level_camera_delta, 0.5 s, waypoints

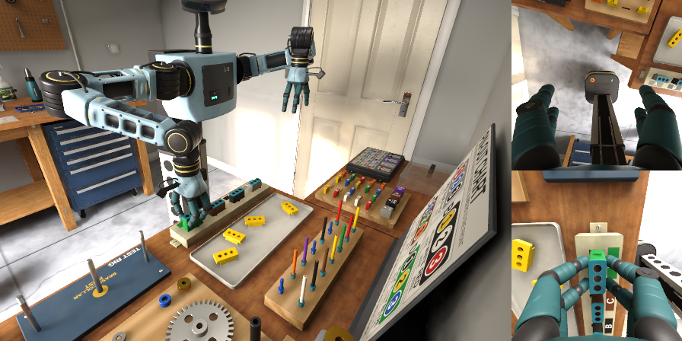R -159 425 558, -1 100 1, -77 -1 64, 16, tips 19 -15 130, 19 17 131, -19 17 130, -19 -16 130. L 152 221 963, 0 100 0, -48 0 -88, 112, tips 19 66 131, 19 -66 131, -19 -66 131, -19 66 131. Base. Camera 482, 1 46 89, 100 -2 0

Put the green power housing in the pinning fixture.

R499512499500500500485t500513495i500480491m500482493r500517493 L500500500 B500500500
